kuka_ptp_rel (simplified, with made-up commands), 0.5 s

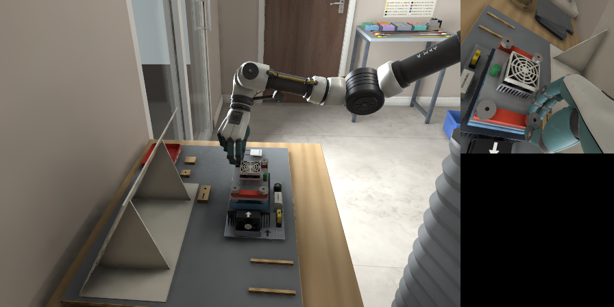R joints 38 32 62 60 -90 -67, 536 -403 953, 0 1 -100, 55 83 0, 16, tips 15 30 124, 24 62 125, 6 61 125, -10 43 56, -22 41 51. Torso joints 454. Base. Camera 703 396 1466, -15 -84 -52, -98 19 -2

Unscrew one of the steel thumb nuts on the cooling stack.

PTP_REL {A1 -16.80, A2 -0.95, A3 24.07, A4 -20.83, A5 17.74, A6 52.65}
GRIP(20.8)
SET_thumb({thumb_x 0.0, thumb_y -3.3, thumb_z 0.0})
SET_index({index_x 0.4, index_y 4.3, index_z 0.1})
SET_middle({middle_x 0.0, middle_y 3.0, middle_z 0.0})
